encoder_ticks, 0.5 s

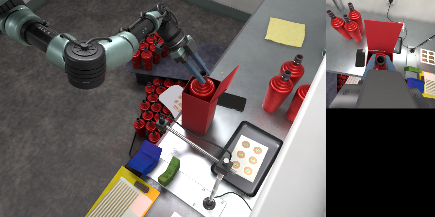R joints 55 90 -106 109 43 -82 104, 569 -110 298, 51 -42 -75, -64 -77 0, 28. Torso joints 853. Camera 363 -637 973, 6 54 -84, 98 -19 -5
2671,3068,839,3291,2534,1118,3228,28,853

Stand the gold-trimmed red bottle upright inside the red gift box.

2643,2998,753,3228,2450,1171,3273,18,852
